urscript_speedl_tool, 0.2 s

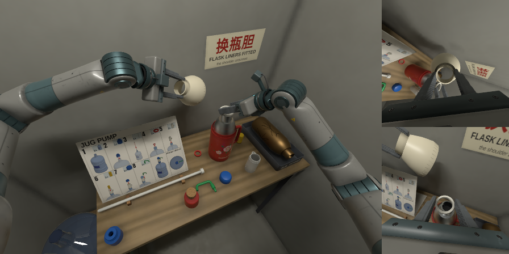R 155 428 537, -45 65 61, 80 0 59, 59. L -41 332 540, 52 58 63, 11 -78 61, 56. Base. Camera 765, 0 71 70, 100 0 0

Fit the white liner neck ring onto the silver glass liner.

speedl(in_tool([-0.001, 0.006, 0.003, 0.00, 0.00, 0.00]), a=5) # right
rq_move(149) # right
speedl(in_tool([0.000, 0.000, 0.000, 0.00, 0.00, 0.00]), a=5) # left
rq_move(162) # left
set_base([0.000, 0.000, 0.00])
